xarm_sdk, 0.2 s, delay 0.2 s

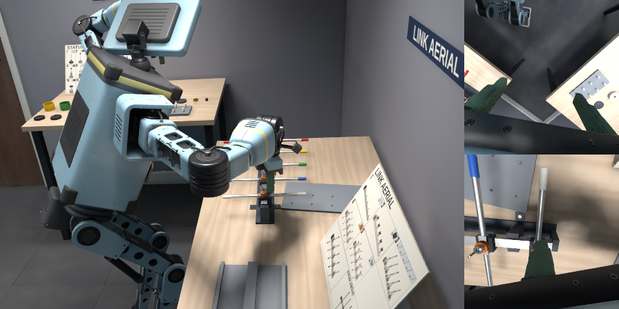R 378 -414 874, 0 1 -100, -20 -98 -1, 0. L 290 356 1136, 0 0 -100, 0 100 0, 110. Base. Camera -213 -1485 1628, 36 81 -46, 90 -43 -7
right.set_servo_cartesian([377.7, -414.3, 874.5, -179.5, 0.1, -11.7])
right.set_gripper_position(0)
left.set_servo_cartesian([289.6, 355.7, 1136.1, 180.0, 0.0, -180.0])
left.set_gripper_position(850)
base.move(0.0, 0.0, 0.0)

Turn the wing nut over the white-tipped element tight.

right.set_servo_cartesian([343.7, -409.0, 874.1, -179.5, 0.1, -11.8])
left.set_servo_cartesian([289.5, 355.8, 1136.2, 180.0, 0.0, -180.0])
base.move(0.1, 0.1, 0.0)
